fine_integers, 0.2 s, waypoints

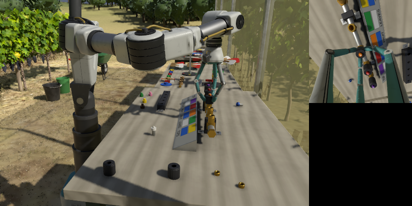R 568 -227 97, 0 0 -100, -49 87 0, 26, tips 0 -20 198, 19 8 199, -16 8 199. Base. Camera 328 -1156 387, 2 95 -31, 100 -2 0
56786,-22695,9660,7974,-30384,3,2568,0,-1954,19831,1875,756,19904,-1603,810,19915,0,0,0

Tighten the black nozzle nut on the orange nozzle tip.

56724,-22727,9632,7615,-30468,-12,3136,0,-2330,19858,2168,971,19931,-1878,1093,19963,-8,81,1
